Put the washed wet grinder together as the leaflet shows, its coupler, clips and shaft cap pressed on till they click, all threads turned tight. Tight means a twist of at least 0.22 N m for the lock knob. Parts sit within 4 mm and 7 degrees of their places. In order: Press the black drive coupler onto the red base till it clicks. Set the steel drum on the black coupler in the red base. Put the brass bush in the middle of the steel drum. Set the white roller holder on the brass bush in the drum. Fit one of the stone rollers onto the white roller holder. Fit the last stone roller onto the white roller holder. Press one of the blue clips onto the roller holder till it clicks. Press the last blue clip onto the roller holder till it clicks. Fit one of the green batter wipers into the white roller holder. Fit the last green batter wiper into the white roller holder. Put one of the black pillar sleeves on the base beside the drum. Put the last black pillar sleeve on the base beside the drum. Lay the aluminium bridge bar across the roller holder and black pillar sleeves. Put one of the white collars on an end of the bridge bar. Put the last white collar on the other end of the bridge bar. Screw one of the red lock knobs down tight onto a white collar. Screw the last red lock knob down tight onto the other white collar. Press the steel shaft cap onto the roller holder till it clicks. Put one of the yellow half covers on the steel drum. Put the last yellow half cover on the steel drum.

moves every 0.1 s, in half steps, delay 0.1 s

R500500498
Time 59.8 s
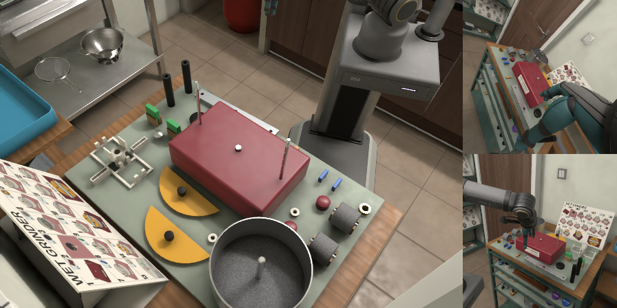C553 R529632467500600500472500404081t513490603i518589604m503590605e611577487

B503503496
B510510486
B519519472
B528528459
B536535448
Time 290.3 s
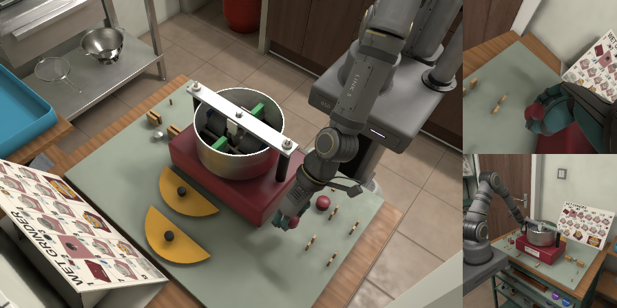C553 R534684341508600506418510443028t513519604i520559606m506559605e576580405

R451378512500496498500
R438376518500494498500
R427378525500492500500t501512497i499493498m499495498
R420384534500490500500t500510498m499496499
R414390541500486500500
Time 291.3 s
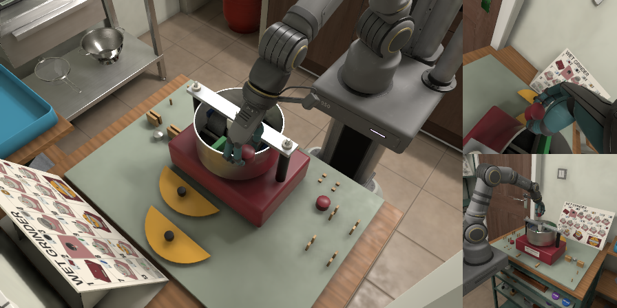C553 R506641358509599506428510432027t512519604i521559605m505559605e573572428

R434452619500484500500t501511498m500495499
R437466626500486500500t502512497m500495498
R439478628500488500500t502514496i499492498m500494498
R437488627500492500500t502515496
R433496625500494500500
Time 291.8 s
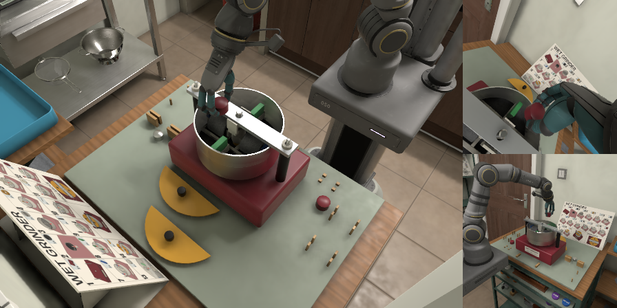C553 R494634381508599507434510426027t513519604i521559605m505559605e574571434

R432506617
R435514603
R449520577
R463522553
R481516529
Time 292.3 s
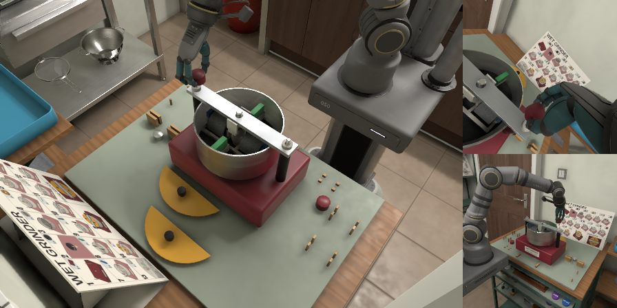C553 R481637403508599507435510424027t513519604i521559605m505559605e567573439

R492510513t501509498i499494499m500496499
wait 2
Rt501510498
hold
R500504500
R502510502
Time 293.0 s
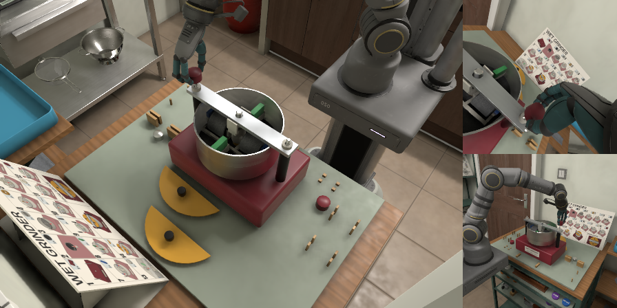C553 R480638404508599507435510424027t513519604i521559605m505559605e566573439

R502516502
R502518502
R500520500498500500500
R500522500
R500518500500504500500
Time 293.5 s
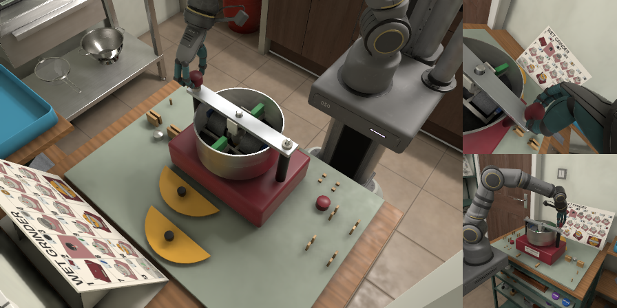C553 R481641405508599506435510424027t513519604i521559605m505559605e566573439

R498512500500512500500
R498504500500526500500
R498502500500542500500t501511498
R500502500500554500500t501513497i498493498m500496499
R500502500500564500500t502515497i498492498m500495499
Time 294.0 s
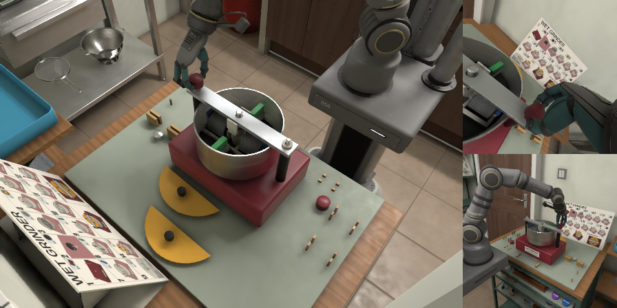C553 R481643405509600505424510435027t513518604i521558605m505558604e567573438

R500502500500568500500t502516496
R500502500500568500500
R500502500500558500500
R498502500500546500500
R498502500502530500500
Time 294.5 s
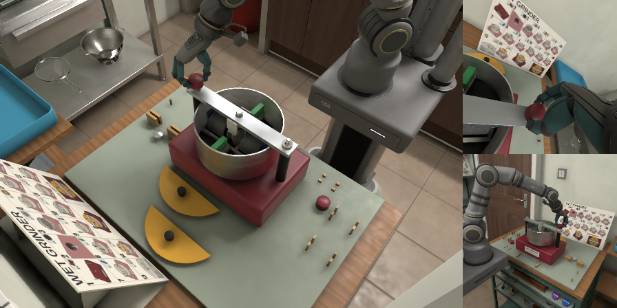C553 R481643405510600500404510473027t512519604i520558605m505558605e572571435

hold
R498502500500508500500
hold
hold
hold
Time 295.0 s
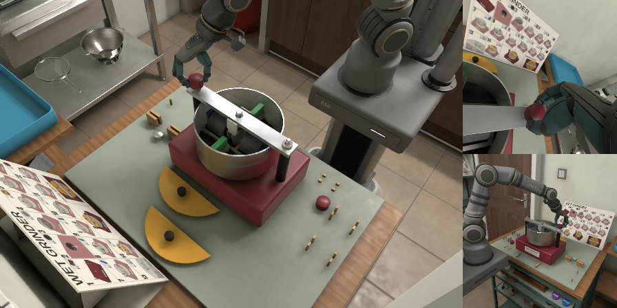C553 R481643405509600499402509483027t512519604i520558605m505558605e573571434

R496502497502500500500t502512498i499494499m500496499
R494502497502500502500t501504500i500498500m500499500
R492502497501500504500t500499500i500501500m500501500
R490502496t500501500i500501500
R488502496501500506500t500501500i500502500
R488502496i500501500
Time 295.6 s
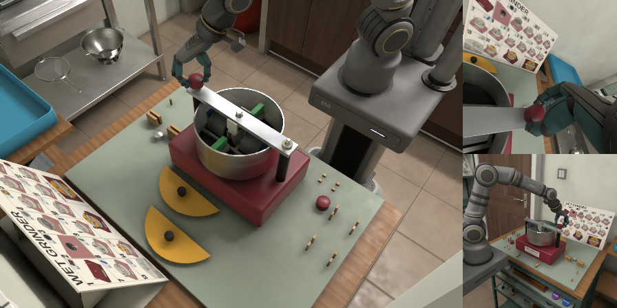C553 R480643405508600500402508484031t511515605i520559605m505559605e573571434

R488504496501498506500t501501499i500504500m500504500
R488504496501498506500
R487504496501498506500t502498499i500509500m500509500
R487502496499500506500t503502500i500504500m500505500
R487502496499500506500t503498500i500508500m500508500
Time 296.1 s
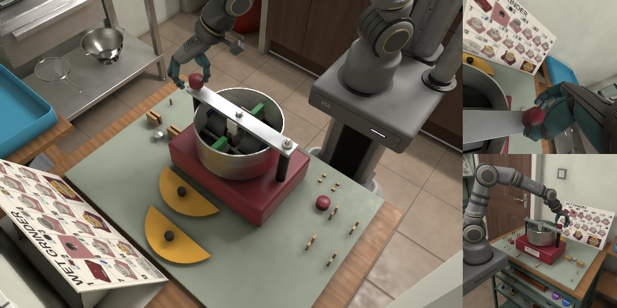C553 R479643404504600500402504483043t511508604i520564605m505564605e573571434

R487502494499500506500t503494500i500511500m500511500
R483504483t504491500i500514500m500513500
R476504472t504491500i500510500
R471502469m500505500
R466500472
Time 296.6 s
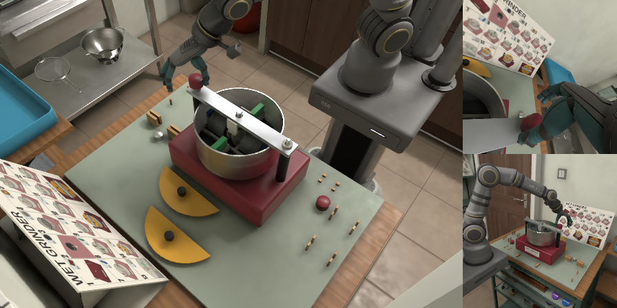C553 R476644402501600500401501483071t514496604i520580606m505579605e571572433

R460500483t500501501
R458500497t498503501
R462500512500500502500t497505501
R470500525t495506501
R482500536t494505501
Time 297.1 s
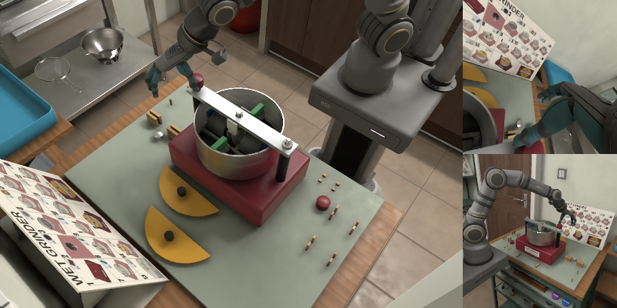C553 R469644399501600500401501483075t518493604i520581605m505580605e565575431

R495500542t491504500
R513502543t489501500
R529502535t488497499
R541504521t490492498
R546504503t495489497
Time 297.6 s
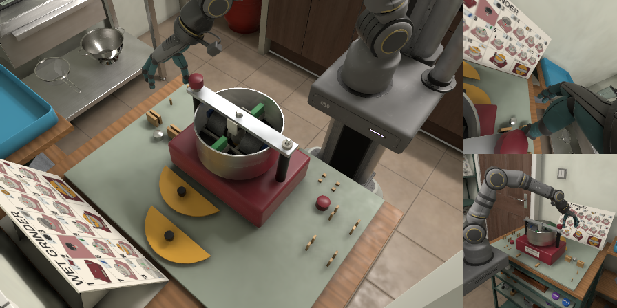C553 R467643405500600500401500484062t511506606i520581605m505580605e565574433

R543502487t501489498
R533500473t504490498
R520500465t507493499
R504500460t510496500
R486500463t509500501
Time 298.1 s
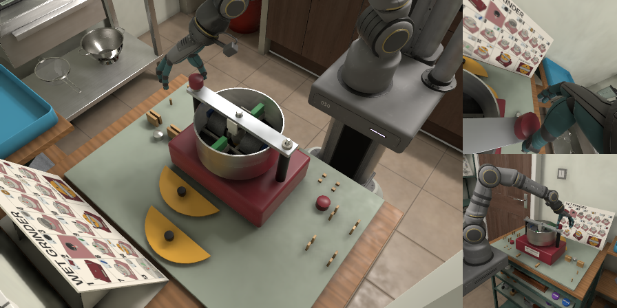C553 R475644404500600500401500483075t505493602i520581605m505580605e571572433

R473500469t508503501
R462500482t505505502
R458500497t502506502
R462500512t499506502
R470500525t497506501
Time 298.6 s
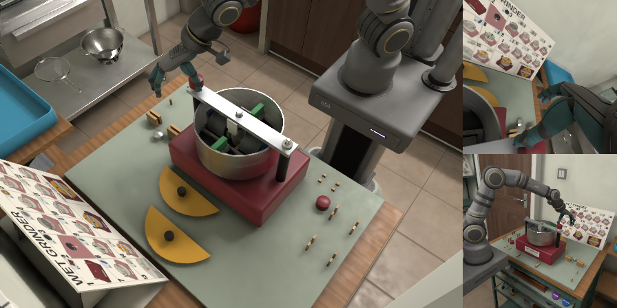C553 R470644398500600500401500483075t518493604i520581605m505581605e566574431

R482502534t494504500
R498500540t492502500
R514500539t491499499
R529502533t490496499
R542502519t492491498
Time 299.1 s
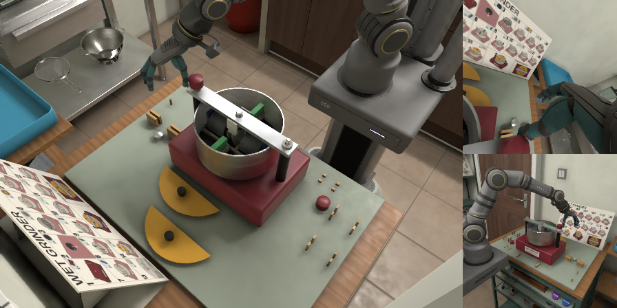C553 R466644404500600500401500484062t516506606i520581605m505581605e564575432

R546502503t496488498
R543500485t501487498
R534500475t504488499
R522500475t507491499
Rt509496500
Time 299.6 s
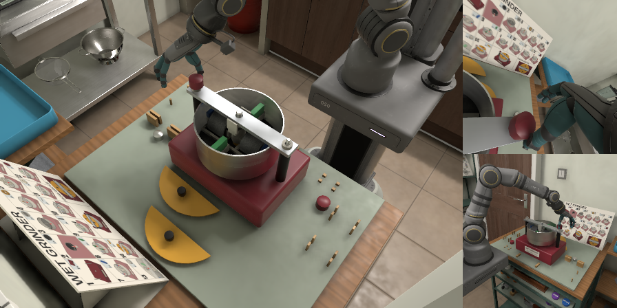C553 R474644405500600500401500483075t505493603i520581605m505581605e571572434

Rt508500501
R502500498t505503501
Rt501506501
Rt499507501
R497500493t499506501
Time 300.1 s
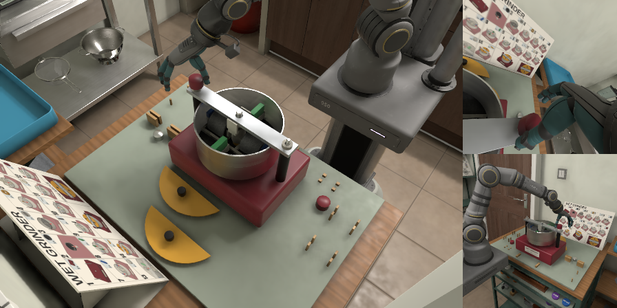C553 R475644403500600500401500483074t514494604i520581605m505581605e571572433

R493500481t499505501
R484500473t499505501
R474500471t500506501
R463500478t500508502
R455500489t499509502
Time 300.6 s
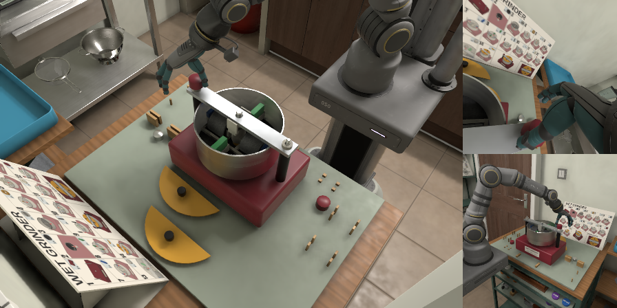C553 R474644400500600500401500483075t513493604i520581605m505581605e569573432

R457500505t497510502
R462500520e470512509
R473500530t494506500
R488500537t493502500
R504500537t493500499
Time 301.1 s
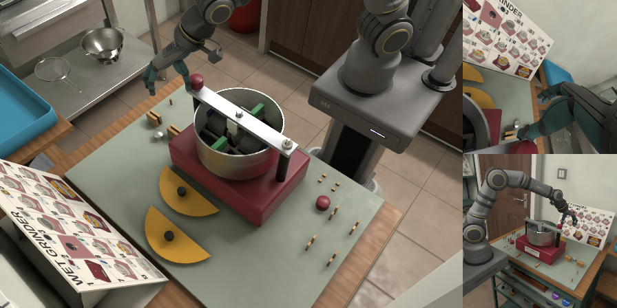C553 R467644401500600500401500484064t514504606i520581605m505581605e563575432

R521500532t496496499
R533500522t498494499
R541502509t500491499
R544500493t503489499
R538500480t505488498
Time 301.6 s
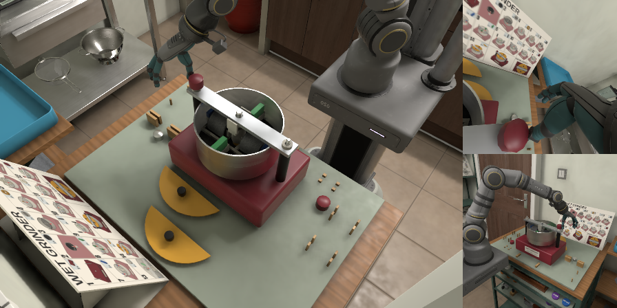C553 R470644407500600500401500483062t506506605i520581605m505581605e567573435

R526500468t508489499
R511500459t511493499
R494500461t511497500
R479500466t508502501
R467500478t504503501
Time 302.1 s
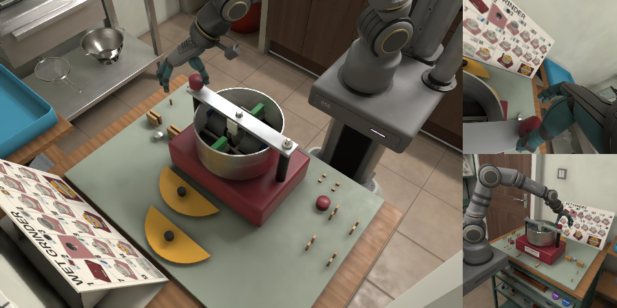C553 R474644401500600500401500483077t515491603i520581605m505581605e569573433

R459500489t501504501
R459500503t499505501
R465500517t497505501
R475500528t495505501
R490500537t492504501
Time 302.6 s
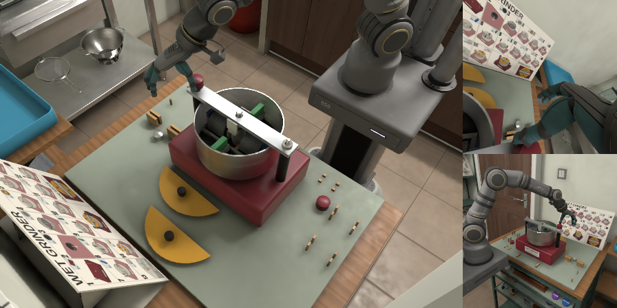C553 R467644400500600500401500484072t521497604i520581605m505581605e563575432

R506500537t490502500
R522502536t489499500
R534502526t489494499
R544502513t492489498
R545500495t497487498
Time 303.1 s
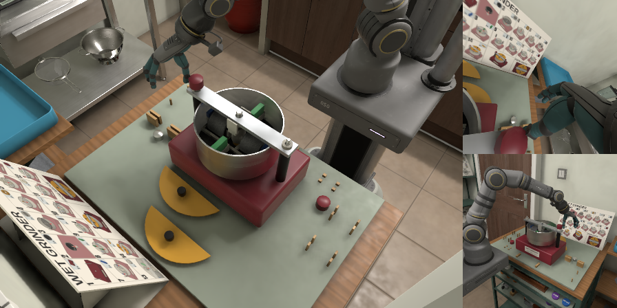C553 R468644406500600500401500484060t510508606i520581605m505581605e566574434

R540500480t503487498
R527500468t506489498
R512500461t509493499
R494500463t510497500
R479500468t508501501
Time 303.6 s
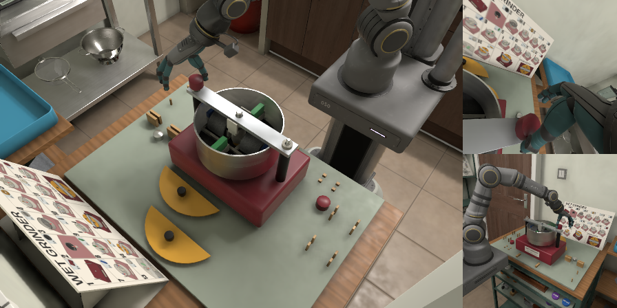C553 R475644403500600500401500483077t507491602i520581605m505581605e570572434

R467500478t506503501
R459500489t503505501
R459500503t500506501
R465500519t497506501
R475500528t495506501
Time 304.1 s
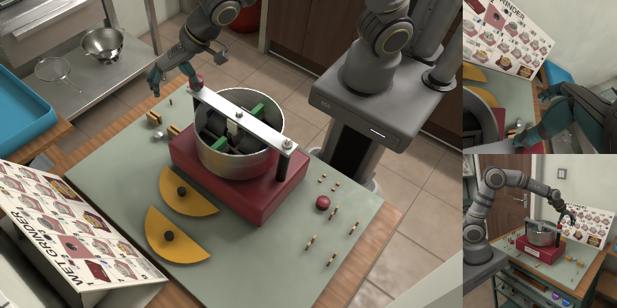C553 R469644399500600500401500483075t519493603i520581605m505581605e565574432

R490500537t493504501
R506500539t491502500
R522502536t489499500
R534502526t489494499
R544504513t491489498
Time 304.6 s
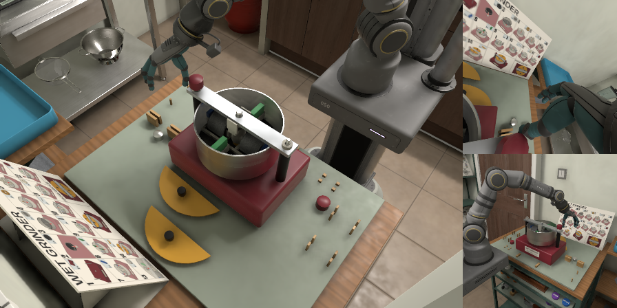C553 R467643404500600500401500484060t516508605i520581605m505581605e564574434

R545502495t496485498
R542500480t502485498
R530500477t506488499
R517500481t509492499
Rt509497500
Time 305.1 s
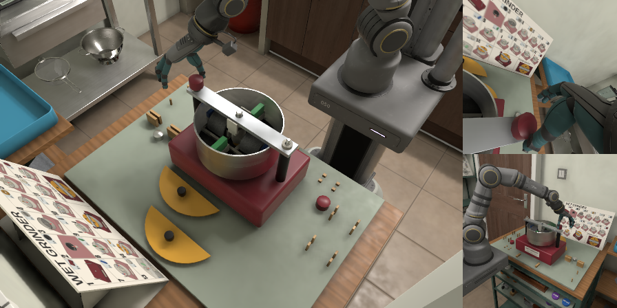C553 R475644404500600500401500483076t506492603i520581605m505581605e571572434

Rt506502501
Rt502506502
Rt500507502
R498500498
R496500487t500506501
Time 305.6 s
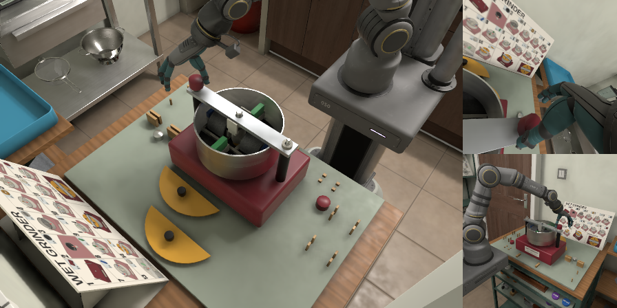C553 R476644403500600500401500483074t513494604i520581605m505581605e571572434

R489500478
R480500472t500507501
R468500473t501508501
R458500483t501510501
R454500497t499511501
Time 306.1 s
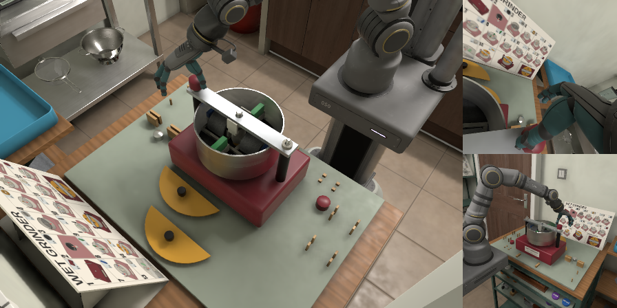C553 R473644399500600500401500483075t515494604i520581605m505581605e569573433

R457500513
R468500525t495507501
R482500534t494503500
R498500536t495499500
R513500533t496497500
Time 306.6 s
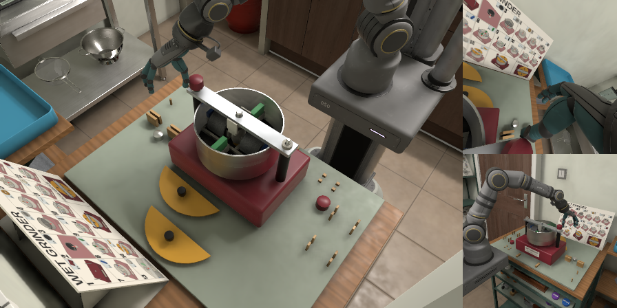C553 R466644403500600500401500483062t513506605i520581605m505581605e563575433

R526500527t497494500
R538500516t498491499
R544500503t501489499
R543500487t504487498
R533500473t507487499
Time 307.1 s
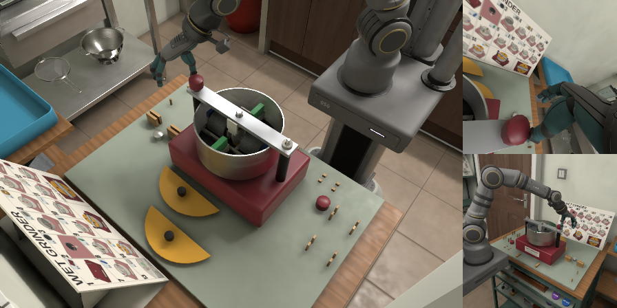C553 R472644407500600500401500483064t505504605i520581605m505581605e568573435

R518500462t509490499
R502500460t511495500
R486500463t509500500
R472500471t506503501
R462500484t503505501
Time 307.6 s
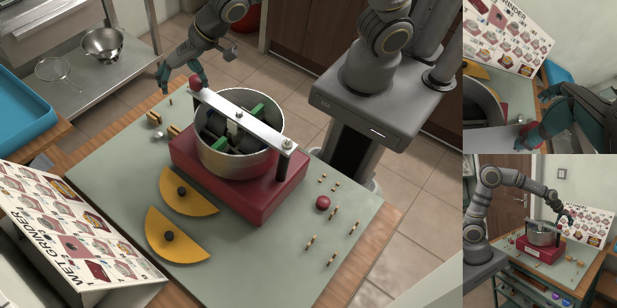C553 R474644400500600500401500483077t516491603i520581605m505581605e569572433

R460500498t500506501
R462500512t498506501
R470500523t496505501
R483502532t493504501
R498500538t491502500
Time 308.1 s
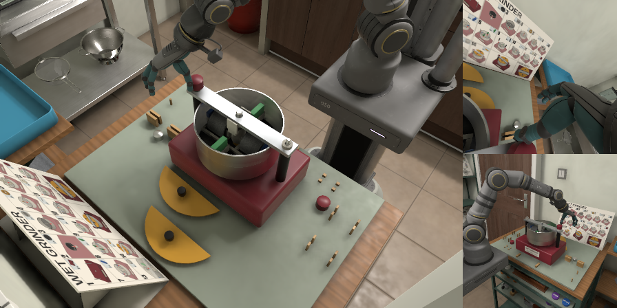C553 R467644400500600500401500484069t520499605i520581605m505581605e564575432

R514500537t490500500
R529502531t489496499
R540502519t491492498
R546502503t495488498
R543500487t500486498
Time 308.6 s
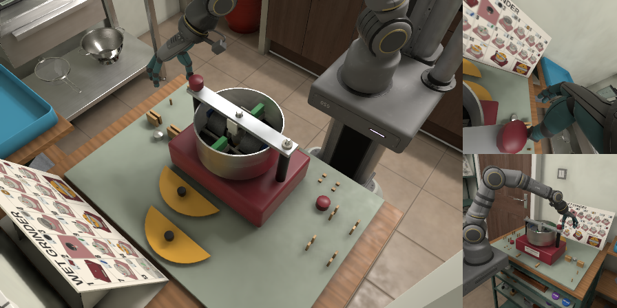C553 R470644407500600500401500484062t506507605i520581605m505581605e566573434

R534500475t504487499
R520500465t508490499
R504500462t510496500
R485500465t509500501
R472500473t506503501
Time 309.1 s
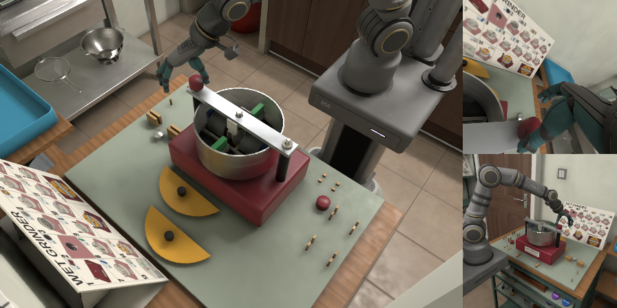C553 R475644401500600500401500483078t511491603i520581605m505581605e570572434

R462500484t504505501
R458500497t501507501
R462500512t498507501
R470500523t496506501
R484502534t494505501
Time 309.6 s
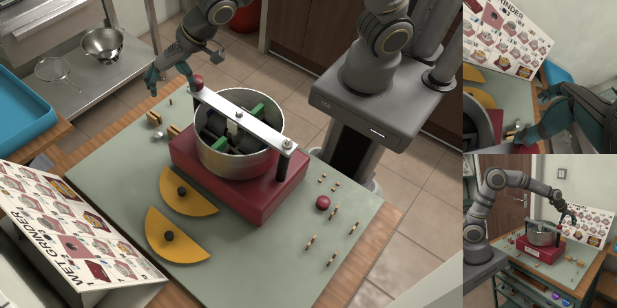C553 R468644399500600500401500484072t520496604i520581605m505581605e564575432

R498500538t491503501
R514502537t490500500
R527502531t489496499
R539502521t490491498
R545502507t492486498
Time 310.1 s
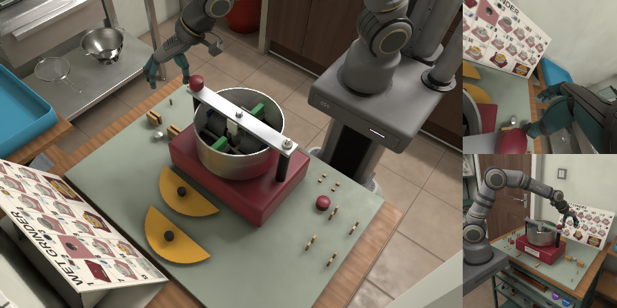C553 R468644405500600500401500484058t512511606i520581605m505581605e565574434

R544502491t498483498
R536500478t503485498
R524500478t507489499
Rt509495500
Rt508499500
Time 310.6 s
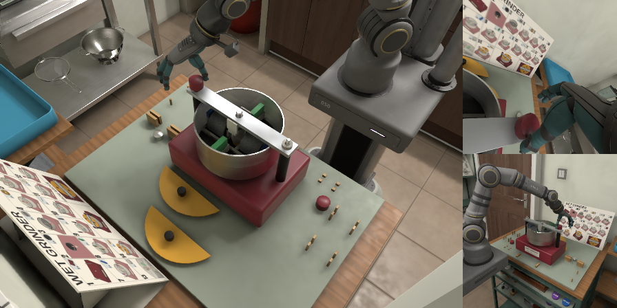C553 R475644404500600500401500483078t509491603i520581605m505581605e571572434

R500500498t504505501
Rt502507501
Rt500506501
R497500493
R493500483t500504501
R484500473t500505501
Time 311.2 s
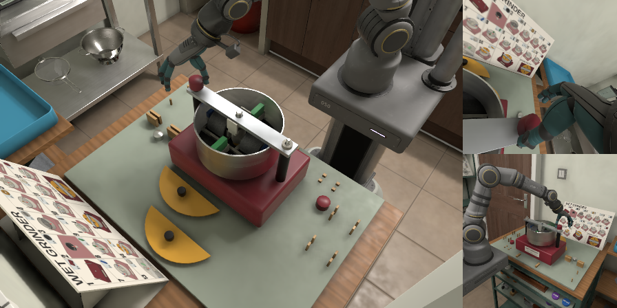C553 R475644403500600500401500483074t511494604i520581605m505581605e571572434

R475500470
R463500478t502507502e466516495
R455500489t501510502e462518498
R455500505t499510502
R462500520t496509501
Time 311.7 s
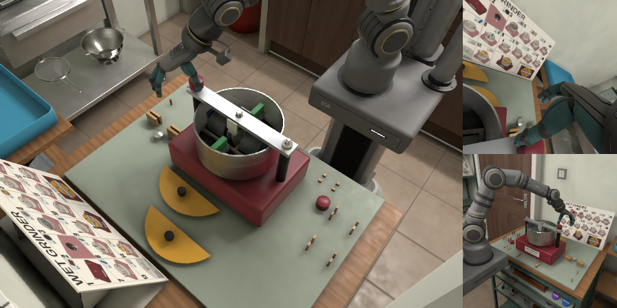C553 R469644399500600500401500483070t517498605i520581605m505581605e565575433

R475500530t494506500
R490500537t494502500
R505500533t496498500
R520500530t497496499
R531500519t498493499
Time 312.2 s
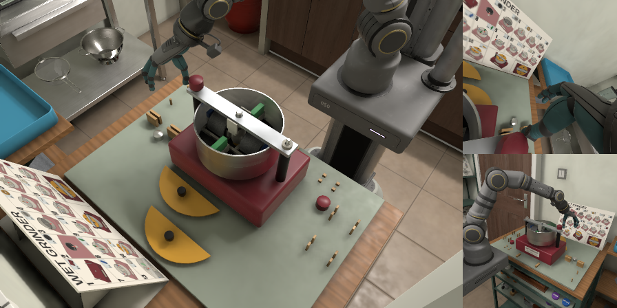C553 R467644404500600500401500483062t512506606i520581605m505581605e563575434

R541500511t499490498
R543500495t501487498
R542500480t505485498
R527500468t508487499
R513500460t511491500
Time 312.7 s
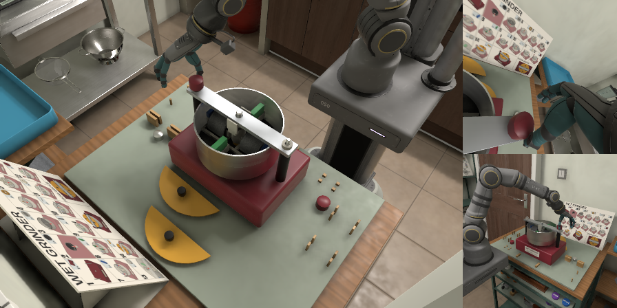C553 R474644406500600500401500483071t505497603i520581605m505581605e569572435

R494500463t509497500
R477500466t506501500
R467500478t503503501
R459500489t501504501
R461500504t499505501
